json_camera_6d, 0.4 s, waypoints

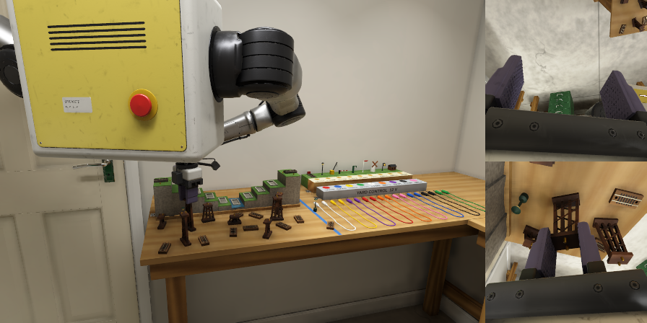R -176 117 934, 0 97 24, 68 17 -71, 29. L -555 -365 844, 0 97 24, 99 4 -16, 94. Base. Camera 444, 0 -97 -24
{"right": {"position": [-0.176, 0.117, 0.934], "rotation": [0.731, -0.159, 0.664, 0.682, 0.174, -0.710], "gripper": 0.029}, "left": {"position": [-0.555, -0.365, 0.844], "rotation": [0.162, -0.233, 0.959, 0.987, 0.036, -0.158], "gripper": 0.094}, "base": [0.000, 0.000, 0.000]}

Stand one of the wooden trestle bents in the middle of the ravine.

{"right": {"position": [-0.168, 0.012, 0.919], "rotation": [0.743, -0.157, 0.650, 0.669, 0.168, -0.724], "gripper": 0.001}, "left": {"position": [-0.555, -0.365, 0.844], "rotation": [0.162, -0.233, 0.959, 0.987, 0.036, -0.158], "gripper": 0.094}, "base": [0.000, 0.000, 0.000]}
